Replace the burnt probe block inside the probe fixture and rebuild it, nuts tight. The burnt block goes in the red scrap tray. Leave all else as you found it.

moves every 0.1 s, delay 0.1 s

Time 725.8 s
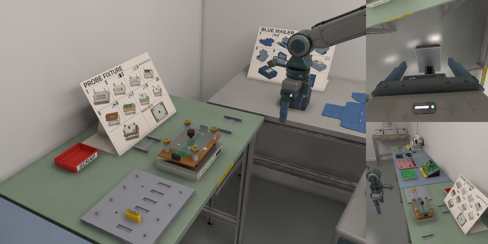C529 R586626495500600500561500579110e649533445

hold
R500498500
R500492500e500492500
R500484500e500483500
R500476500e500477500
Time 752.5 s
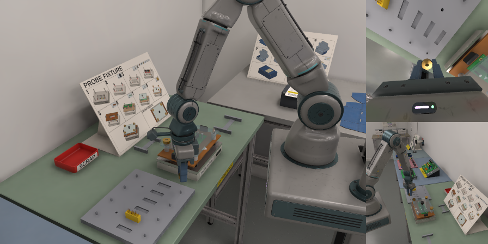C529 R498662458500600500492500600026e538525476

R500515499500522500500
R500509500
hold
hold
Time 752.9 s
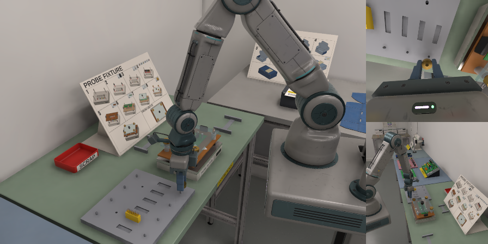C529 R498668457501600500519500598026e532529469

hold
R500504503
R498509505
R498512505
R499512503
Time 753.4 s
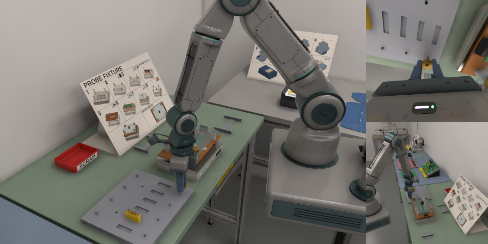C529 R497669458500600500519500598026e530530469

R500512501
R500510500
R500506500
hold
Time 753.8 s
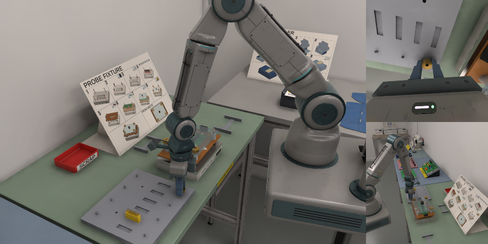C529 R497674458501600500519500598026e526534469

hold
R500500500
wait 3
R500500500500500500517
hold
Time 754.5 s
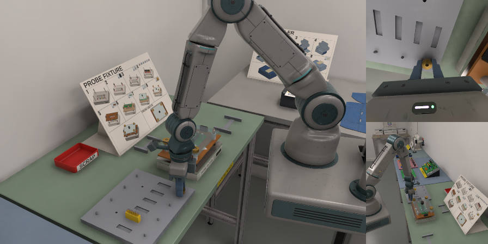C529 R497674458500600500519499598027e526534468

hold
hold
R500498500500505500500
R500493500500518500500
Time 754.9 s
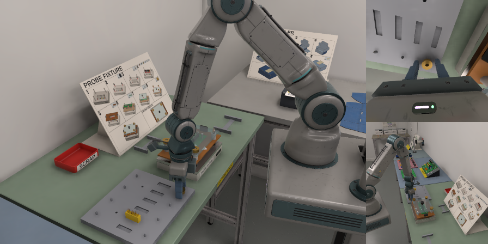C529 R497674458500600500519499598043e526533468

R500486501500533499500
R500479501500546499500
R499473504500554500500
R497469511500557500500
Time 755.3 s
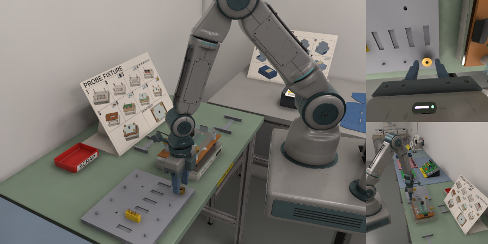C529 R497669459501600500557499582043e530530466

R495468520500557499500
R492469528500557499500
R490472532501557499500
R489476535501558499500e511493500
